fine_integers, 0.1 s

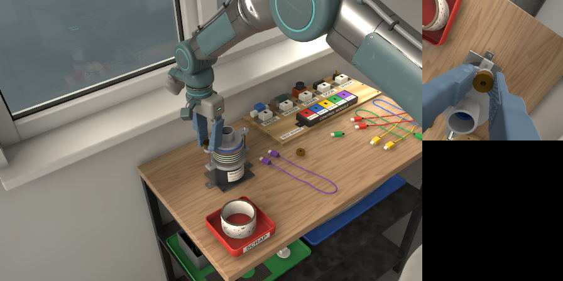R 727 40 149, 0 1 -100, 98 20 0, 25. Camera 25 460 783, 67 -42 -61, -58 -81 -8
72710,3956,14943,-19792,-24289,-109,2479

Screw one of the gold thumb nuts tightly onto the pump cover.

72648,3315,14810,-25507,-18244,63,0
